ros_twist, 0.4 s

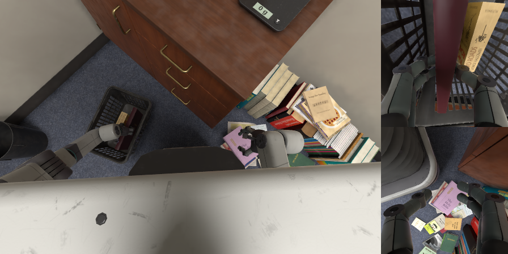R 245 -250 487, 9 29 -95, 96 -28 1, 44, tips 0 -31 145, 12 30 147, -12 30 146. L 378 370 192, 22 -1 -97, 41 91 9, 17, tips 0 18 145, 12 -17 146, -12 -17 146. Camera 207 -2 1237, 15 -3 -99, -5 -100 2

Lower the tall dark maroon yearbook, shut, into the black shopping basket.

right_twist: {linear: {x: 0.000, y: 0.000, z: 0.000}, angular: {x: 0.00, y: 0.00, z: 0.00}}
right_gripper: {position: 0.044}
right_thumb: {thumb_x: 0.000, thumb_y: 0.000, thumb_z: 0.000}
right_index: {index_x: 0.000, index_y: 0.000, index_z: 0.000}
right_middle: {middle_x: 0.000, middle_y: 0.000, middle_z: 0.000}
left_twist: {linear: {x: -0.017, y: -0.033, z: -0.002}, angular: {x: 0.18, y: -0.07, z: 0.00}}
left_gripper: {position: 0.002}
left_thumb: {thumb_x: 0.000, thumb_y: 0.000, thumb_z: 0.000}
left_index: {index_x: 0.000, index_y: 0.000, index_z: 0.000}
left_middle: {middle_x: 0.000, middle_y: 0.000, middle_z: 0.000}
